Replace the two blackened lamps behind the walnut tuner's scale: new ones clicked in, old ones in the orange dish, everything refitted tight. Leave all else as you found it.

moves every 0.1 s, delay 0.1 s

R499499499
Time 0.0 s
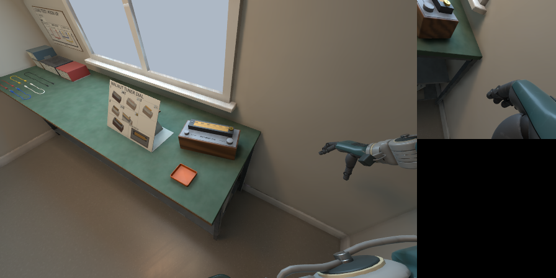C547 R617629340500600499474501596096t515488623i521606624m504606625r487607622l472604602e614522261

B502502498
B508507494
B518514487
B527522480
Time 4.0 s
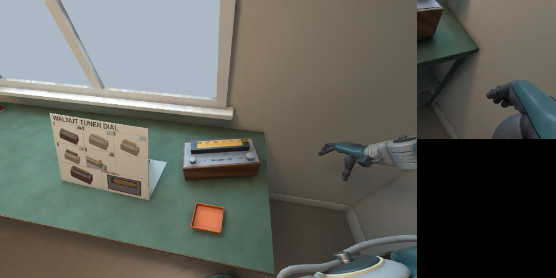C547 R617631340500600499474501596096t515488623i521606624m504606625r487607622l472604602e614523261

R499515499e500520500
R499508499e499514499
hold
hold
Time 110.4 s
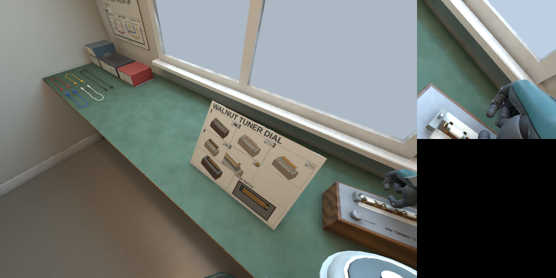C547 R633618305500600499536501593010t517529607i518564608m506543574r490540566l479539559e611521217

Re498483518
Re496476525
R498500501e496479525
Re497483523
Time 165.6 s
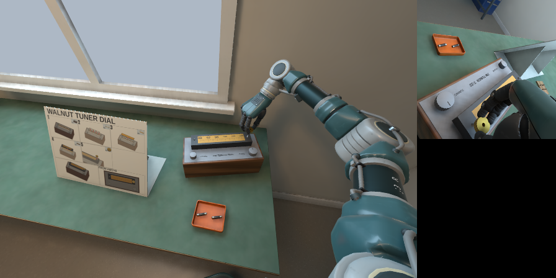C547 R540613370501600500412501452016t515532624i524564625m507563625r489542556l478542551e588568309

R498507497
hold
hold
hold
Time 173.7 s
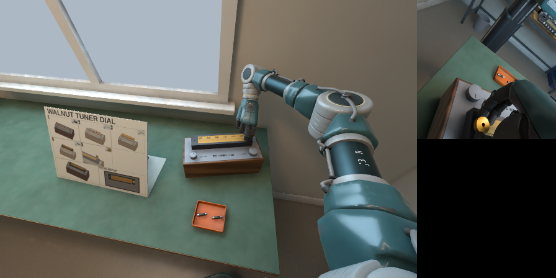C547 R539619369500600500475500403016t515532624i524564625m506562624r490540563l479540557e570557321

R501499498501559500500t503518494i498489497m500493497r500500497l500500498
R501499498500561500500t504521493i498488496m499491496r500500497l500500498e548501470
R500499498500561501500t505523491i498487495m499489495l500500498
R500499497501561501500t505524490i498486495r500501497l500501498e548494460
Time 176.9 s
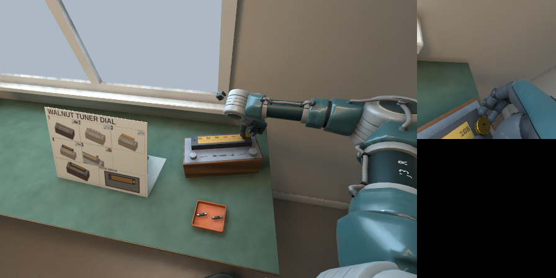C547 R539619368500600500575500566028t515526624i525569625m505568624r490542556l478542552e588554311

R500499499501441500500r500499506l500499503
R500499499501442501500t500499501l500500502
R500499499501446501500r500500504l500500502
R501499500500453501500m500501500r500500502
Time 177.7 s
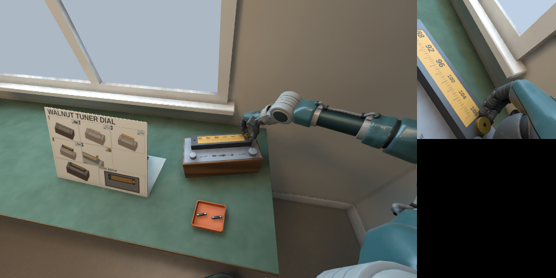C547 R539619368501600500448501585030t515524625i524569625m506569625r490541565l478540558e608555290

R500499500500465500500
R499499500501462500500l500499501
R499499500501460500500e489500517
R499499500500457500500
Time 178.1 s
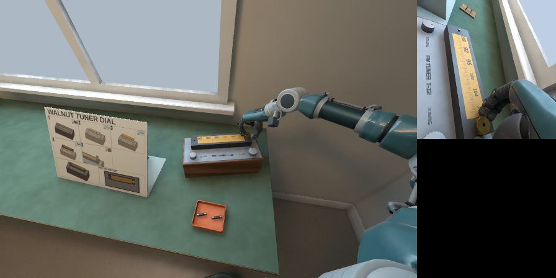C547 R539619369501600500413501550030t515524625i524569625m506569625r490540566l479539560e607556292

R499498500500450500500
R498500499500443500500
R498500499500440500500
R498500499500440500500e452504541
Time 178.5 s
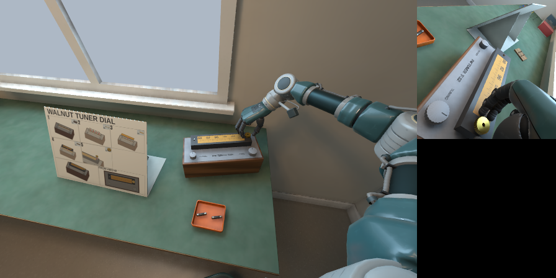C547 R539619369500600501402500482030t515524625i524569625m506569625r490540566l478539560e598557302

R498500498499439499500
R498499498500439499500t500505499i500497500m500497500e447496534
R498499498500439498500t500506499i500496500m500496500
R500498499500445498500t500505500i500495500m500496500
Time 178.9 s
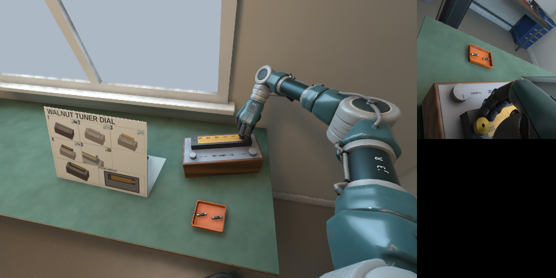C547 R539618369499600501447500415026t515527624i524567625m506568625r490540566l478539560e579557316

R500499498500465498500t500503500i500495500m500496500
R500500498500486499500t500498500i500500499m500496500
Ri500501500m500496501
Rt501507498i499495499m500499499l500500499
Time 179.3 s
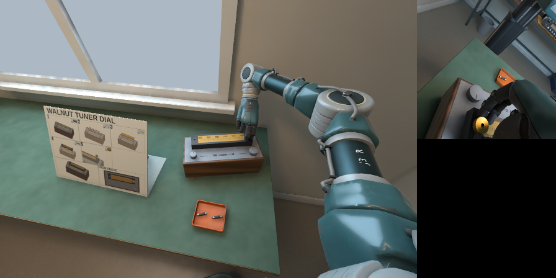C547 R539618369499600500486500401021t515528624i524565625m506563625r490540566l478539560e570556321

Rt502517495i499490498m500495497r500500497l501500497
R500500499500514499500t502518495i499490497m500494496e503499499
R501500499500537499500t502519495i498489497m500493497r500500497l501501497
R502499498500554500500t502518495r500500497l501501497
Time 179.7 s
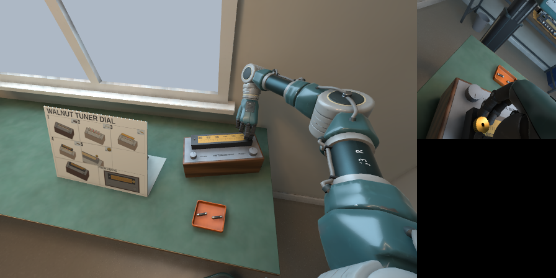C547 R539619369500600500474500403017t515531623i524564625m506562624r490540563l479539557e570557321

R501499498500560501500t502518494m499492497e545502476
R501499498500560500500t504522492i498488496m499491496r500500497l500500498
R500499498501561500500t505524491i498486495m499489496r500500497l500500498
R500499497501561500500t505525490m500489495l500500498e548496460
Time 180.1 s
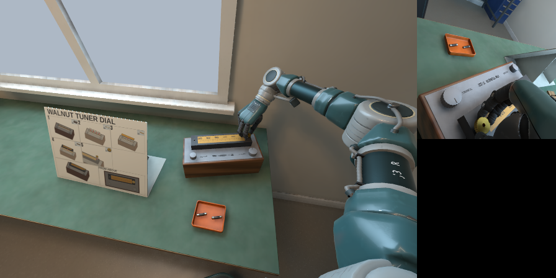C547 R539619369501600499412501452016t513532624i524563625m506563624r490540560l479540554e586557312

R500499497501561501500r500501498l500501498
R500499497501556501500
R499499497501549501500
R499499497501543500500i497485495r499501499l500501499
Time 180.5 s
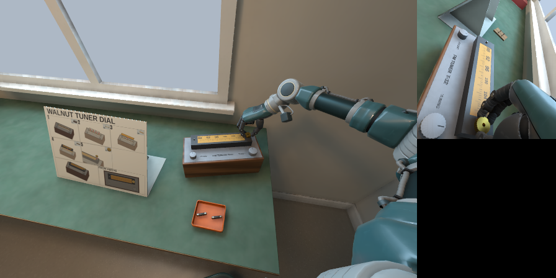C547 R540618369501600500405501530016t513532623i524563625m506563624r490541558l479541552e603555297

R499499497501541500500
R498499497501539500500e507493488
R498499497500538500500t506524490r500501499
R498500498500538500500
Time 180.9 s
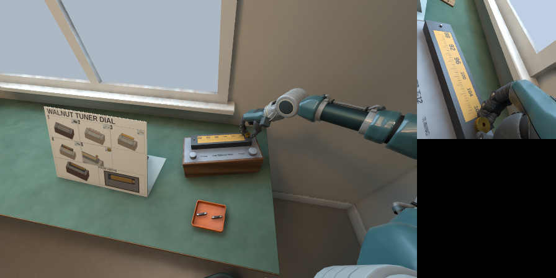C547 R539619369500600500435501576016t513533623i524564625m506563624r490541557l478542551e608553290

R498500498500541500500
R498499498501543500500
R497499498501548499500
R497499498501554499500
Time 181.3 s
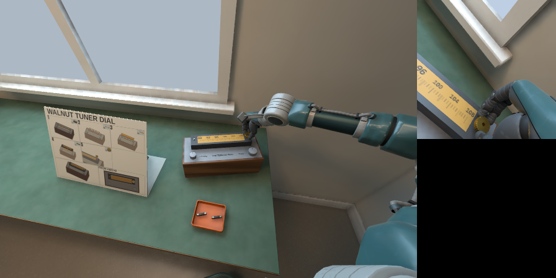C547 R539619368499600499486500599016t515532623i524564626m506563624r490542556l478542551e607553292

R497499499500559499500
R497499499500560499500e462499539
R497499499500560499500
R498499499500560499500
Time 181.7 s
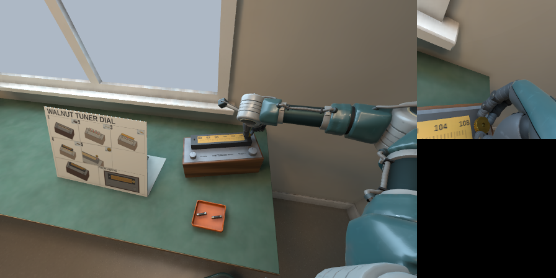C547 R539619368499600500561501579016t515532623i524564626m506562624r490542556l478542551e596553304

R498499500500561499500m500490496r500501499e457506531
R498500500499561499500t505522492i498486495m500491497
R498500500499560499500t502510497i499494498m500496499
R498499500500559500500t501500500i500501500m499500500r500499500
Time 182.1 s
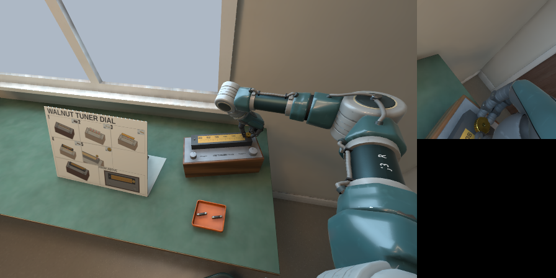C547 R539618369500600500600500508016t514532623i524564625m506563624r490543556l478542551e580555317

R499499499500528500500t500499500m500501500
R499499499500483500500t500499500i500502500m500502500
R500499498500450499500t500498500i500502500m500502499
R500498497501441499500t500496500i500504500m500503500
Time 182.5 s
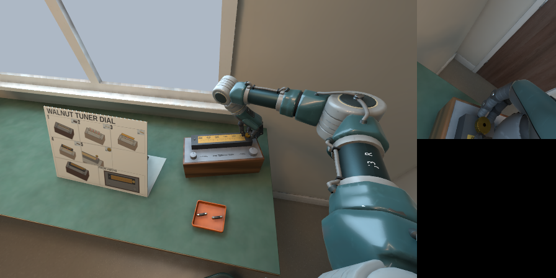C547 R539619368500600500600500491021t514530624i524566626m506565625r490542556l478542551e574557319

R500498498500440500500t500496500m500503500
R500499498500440500500m500501500r500499502l500499501
R500500498500440500500t501498500m500501500r500499506l500499503
R500500498501440500500r500500505
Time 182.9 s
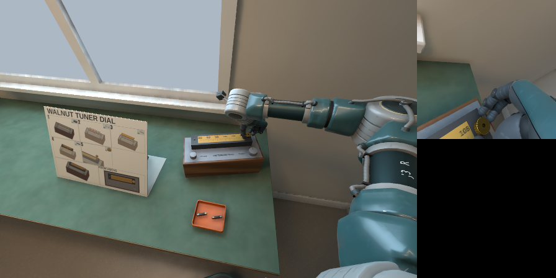C547 R539618368500600500573500568028t514526624i524570626m506568624r490541557l478541552e589554311

R500499499501441500500m500501501r500500503l501499505
R500499499501442500500t500499501r500500502
R500498499500447500500r500500502l500500503
R500499500500454501500r500500502l500500502
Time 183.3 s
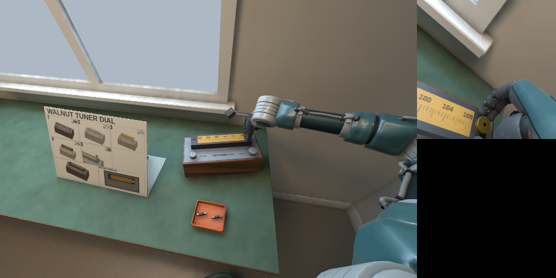C547 R539619368501600500501500600030t515525624i524570626m506569625r490541562l479540557e603555296

R500499500500459501500r500500502l500500502
R501500500500462501500r500500502
R501499500500464501500r500500502
R500499500500465501500l501499501
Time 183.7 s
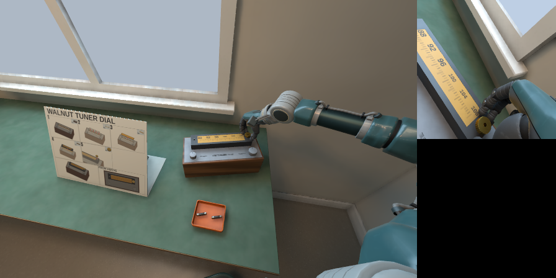C547 R539619368501600500447501585030t515524625i524570626m506569625r490541565l478540559e608555290

R500499500500465500500
R499499500500462500500
R499499500501460500500e488497518
R498499500500456501500
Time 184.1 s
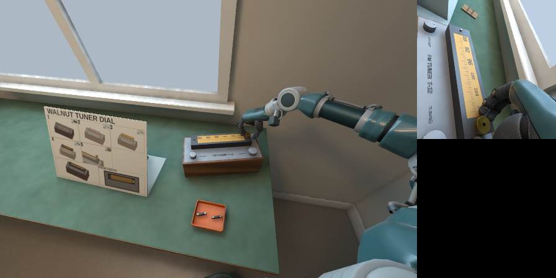C547 R539619369501600500413501549030t515524625i524570626m506569625r490541566l479539560e607556292

R499498500500450500500
R498500499500443500500
R498500499500440500500
R498500499500439500500e451504541
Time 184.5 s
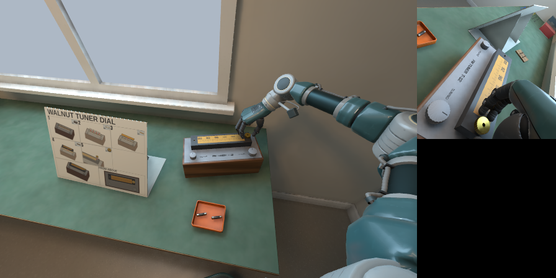C547 R539619369500600500402500480030t515524625i524570626m506569625r490541566l479539560e597557303

R498500499500439499500e447498538
R498498499500439499500t500505500i500495500m500496500
R499499498500439498500t500506500i500494500m500495500e450495526
R499499498500447498500t500506500i500494500m500495500
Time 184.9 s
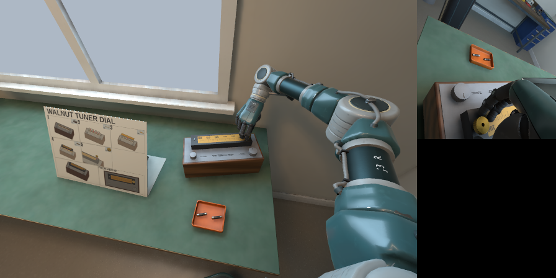C547 R539619369499600500449500414025t515527625i524567626m506567625r490541566l479539560e579557317

R500499498500467498500t500505500i500498500m500495500
Rt500507498i499495499m500497499l500500499
Rt501516495i498491497m500494497r500500497l500500498
Rt502519493i498489496m500493496l501500497
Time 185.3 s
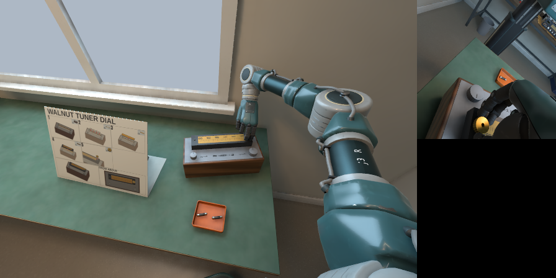C547 R539619369500600500486500401018t515530625i524565626m506562625r490541566l479539559e569556321

Rt503521492i498488496m500492496r500500497
R500499498500517500500t504524491i498486496m500491496r500500497l501500497
R501499498500539500500t505525490i498485495m500490495
R502499498500555500500r500500497l500500498e537504482
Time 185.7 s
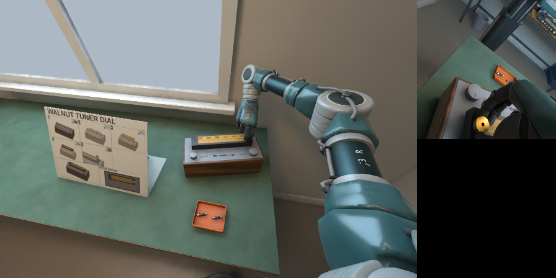C547 R539619369500600500472500404016t514532624i524564626m506561624r490541561l480539556e570557321

R502499497500560500500r500500497l500500498
R501499497500561500500m499490496l500500498e549498469
R501499497500561500500r500501497l500501498
R501498497501561500500
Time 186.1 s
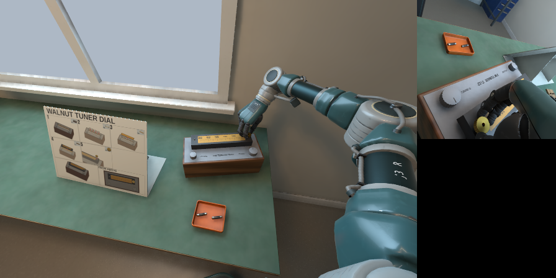C547 R539619369501600500411501454015t513532624i525563625m506561624r491540558l479539553e587557311

R500498496501561501500
R500498496501556501500t507524490r499501499l500501499e533493465
R499499496500549501500e523491473
R499499496500544500500
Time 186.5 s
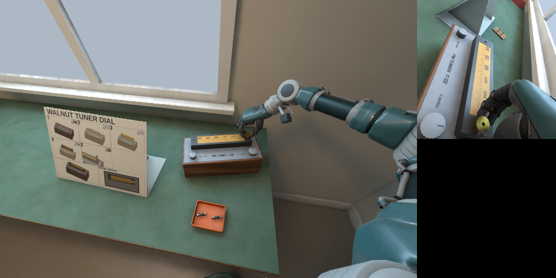C547 R540619369501600500405501531015t513533623i525564625m506562624r490542557l479540552e603556296

R498499496501541500500
R498499496501539500500t507524490i497484494r500501499l500501499
R497499496501538501500
R497499497500539501500
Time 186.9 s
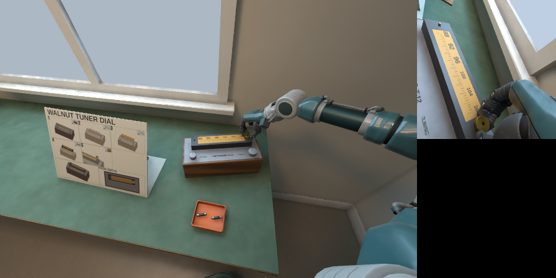C547 R540620369501600500436501577015t514533623i525564625m506562624r490542556l478541551e608553290

R497499497500541500500
R496499497500543500500
R496499497501548500500
R496499498500555500500e475500530
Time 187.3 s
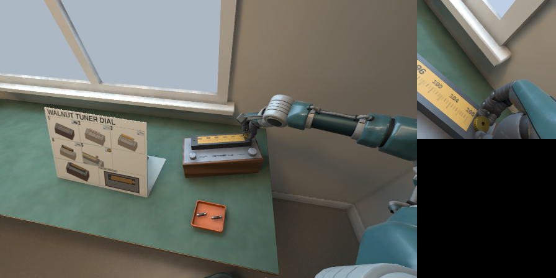C547 R539620368500600500487500599015t515533623i525565625m506561624r490543555l478542551e607554292

R496499499500559499500e467499538
R496498499500561499500e460499541
R496498500500561499500e457502539
R496499500500561500500e457504535
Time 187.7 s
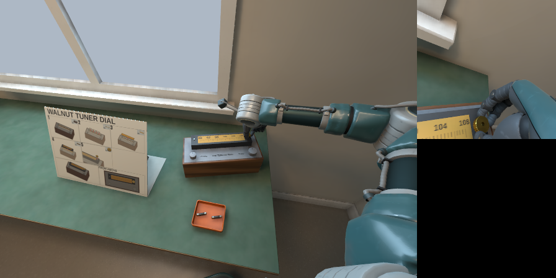C547 R539619368500600500563500578015t515532624i525564625m506561624r490543555l478542551e596553305

R497499500500560500500e457504531
R497499500500560499500t506521492i497487496m500493497
R497499501500560499500t502509498i499495499m500497499
R498499501500558500500t500499500i501500500m500501500
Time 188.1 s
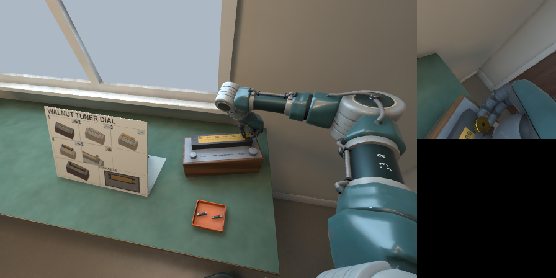C547 R539619368500600500600500506016t515532624i524564625m506561624r490543555l478542551e579555317

R499498500501524500500i500501500
R499498499501479500500t501499500i500502500m500501500
R500498498501449500500t501498500i500502500m500501500
R500498498500441499500t500495500i500504500m500504500r500500501
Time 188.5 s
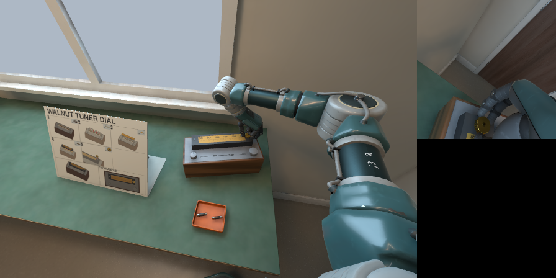C547 R539619368500600500600500494020t514530624i525567626m505564625r490543555l478542551e575557319

R500499499500440499500t500495500m501505500r500499502l500499501
R499499498500440500500i499501500r500498506l501498505
R500499498500440500500r500499504l500499504
R500499498500440500500r500499506l501499506
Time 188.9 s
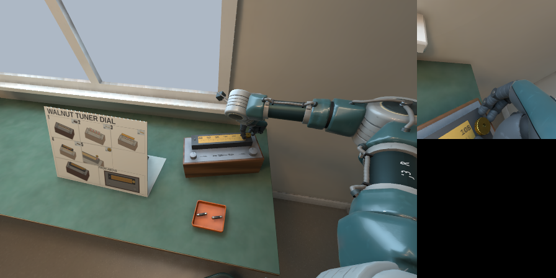C547 R539619368500600500572500569029t514525624i524569626m506569625r490541559l478540554e589554310

R500500498501441500500r500499505
R500499498501442501500l501499504
R501499499500447501500r500500502l500500502
R501499500500455501500r500500501l500500501
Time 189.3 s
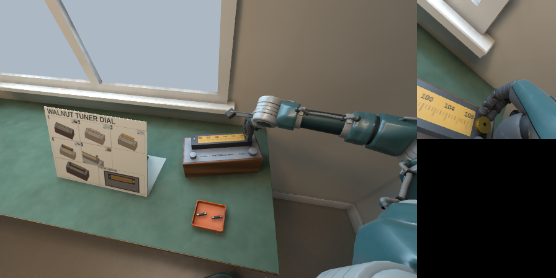C547 R539619368501600500499500600029t514525624i524569625m506569625r490540565l479539559e604555296

R500500500500460501500
R500500500500462501500
R500499500500464501500
R500499500500465500500
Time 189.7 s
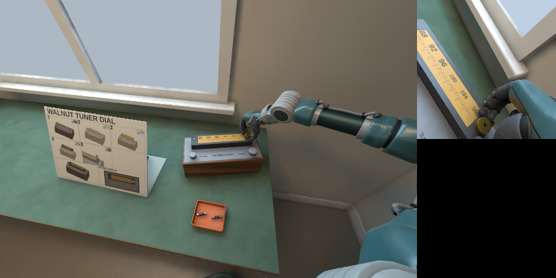C547 R539619368501600499446501584029t514525624i524569625m506569625r490540566l479539559e608555290

R500499500501464500500
R500499500501462500500
R499499500500460501500e488497518
R498499499500456500500
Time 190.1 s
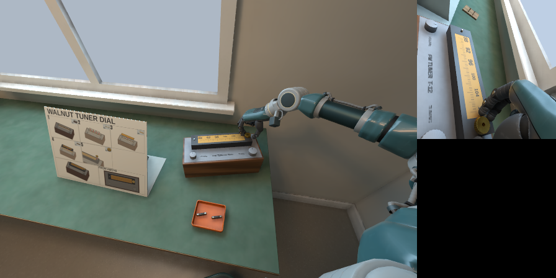C547 R539619369501600500412501548029t514525624i524569625m506569625r490540566l479539559e607556292

R498498500500449500500
R498500499500442500500
R498500499500439500500
R498500499500439500500e451505540
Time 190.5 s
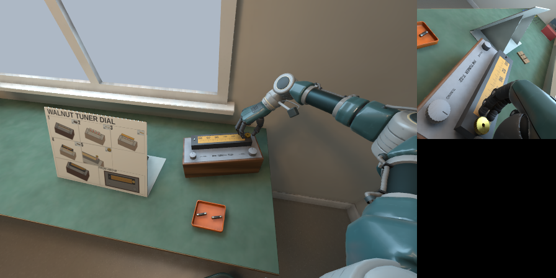C547 R539619369500600500402500478029t514525624i524569625m506569625r490540566l479539559e597557303

R498500498500440499500e447497539
R499499499500440499500t501503500i500495500m500496500
R499499498500439498500t501508500
R499500498500448498500t500503501i500494500m500496501e461497518
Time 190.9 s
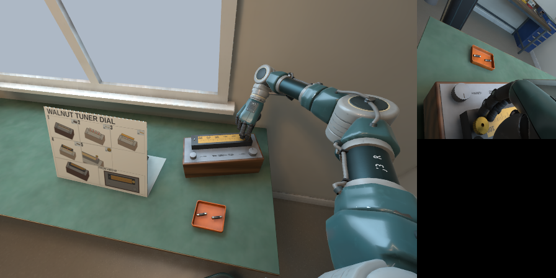C547 R539619369499600500451500413026t515526624i524566626m506567625r490540566l479539559e579557317

R500499498500469498500t500503501i500499500m500496501
R501499499t500498500m500495500
Rt501508497i499494498m500497498
Rt502518494i498489497m499494496r500500497l500500497
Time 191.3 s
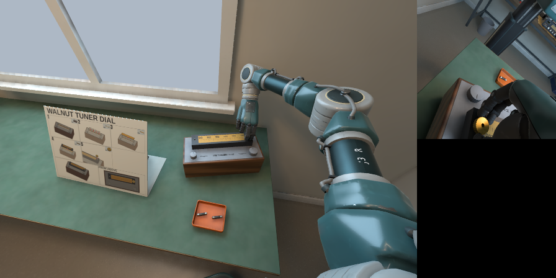C547 R539618369500600500486500401021t515528625i524565626m506563626r490540566l479539559e569556321

R499500499500502499500t502523492i498487496m499491495l501500497
R500499498500519500500t502517495i498489497m500492497r500500497
R500499498501541500500m500493497r500500497l501501498
R501499498501556500500l501500498e540503480
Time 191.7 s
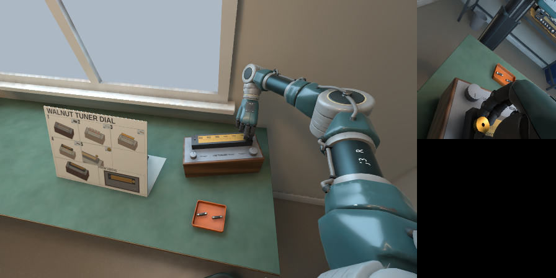C547 R539618369500600500470500405017t515531624i524564625m506562624r490540563l479539556e570556321

R501499498500560500500t502520493i498488496m500492496r500500497l500500498
R500499498500560501500t503522492i498487496m500491496r500500497l500500498e549498467
R500499498500560501500t504525490i498486495m500489495l500500498
R500499498501561501500r500501498l500501498
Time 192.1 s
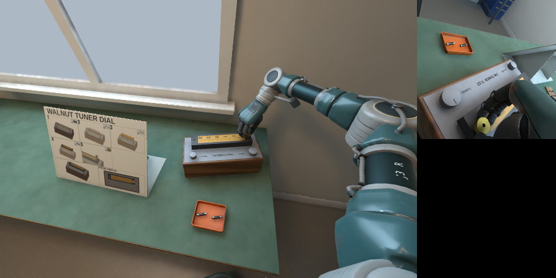C547 R539619369501600500410501456016t513532624i524563625m506562624r490540559l479540554e587557311

R500499498501561500500l500501498e541494460
R500499497501555501500t505524491r500501499
R499499497501548501500
R499499497501543500500t506524491i497486495r499501499l500501499
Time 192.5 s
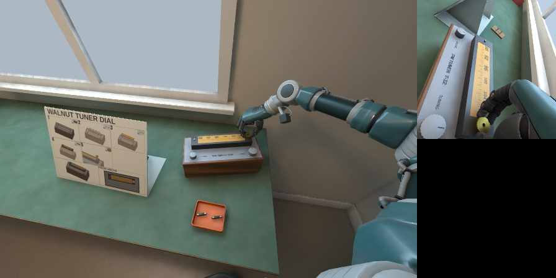C547 R539619369500600500405501532016t513532623i525563625m506563624r491541557l479541552e603555297

R499499497500540500500
R499499497500538500500
R499499497501537500500r500502499e503494494
R498499497501538500500
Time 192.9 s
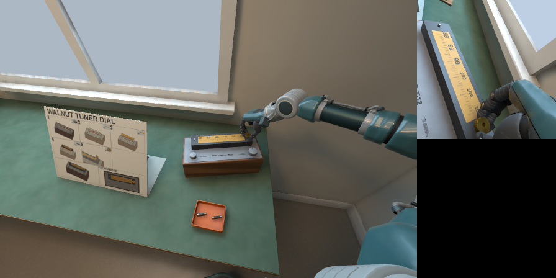C547 R539619368500600499436501577016t514532623i525563625m506563624r490542557l478542551e608553290

R498499497500540500500
R498499498500543500500
R498499498500548499500
R497499498501555499500
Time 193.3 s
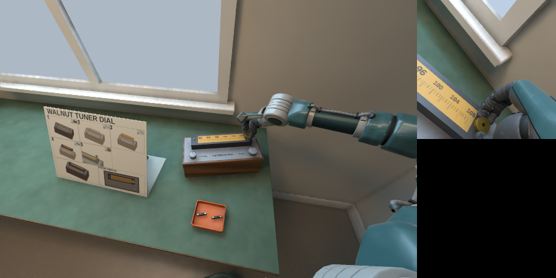C547 R539619368499600499487501599016t514532624i525563625m506563624r490543556l478542551e607552292

R497499498501559499500
R497499499500561499500
R498499499500561499500e458501538
R498499499500561499500
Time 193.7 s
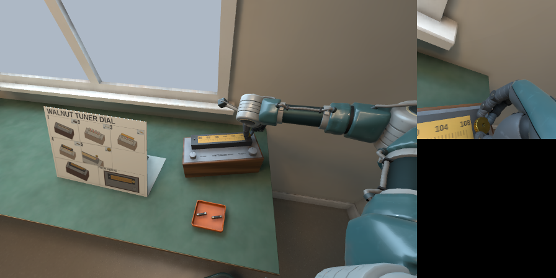C547 R539619368499600500563501578016t514532624i525563625m506563624r490543556l478542551e596553305

R498499499500560499500t506524490i497485494m499490496
R498500499499560500500t505521492i497487495m499491496e459502526
R498500499499560500500t502509498i499495499m500496499
R498499499499558499500t500499500i500501500m501500500
